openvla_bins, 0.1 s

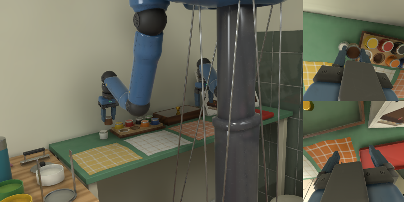R 310 7 1809, 6 97 23, 84 -17 52, 94. L -228 88 1618, -9 90 43, 86 -15 49, 43. Base. Camera 537, -6 -97 -22

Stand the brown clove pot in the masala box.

128 128 128 128 128 128 255 142 126 132 128 128 128 104 128 128 128
